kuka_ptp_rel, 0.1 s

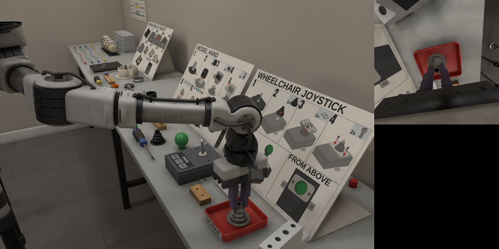R joints 87 89 -98 58 94 -83 -110, 585 -565 58, 1 1 -100, -98 18 -1, 17. Torso joints 653. Base. Camera 172 -988 541, 50 75 -43, 82 -57 -4

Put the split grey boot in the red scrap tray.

PTP_REL {A1 0.06, A2 0.00, A3 0.02, A4 0.06, A5 -0.02, A6 -0.01, A7 0.00}
GRIP(14.5)
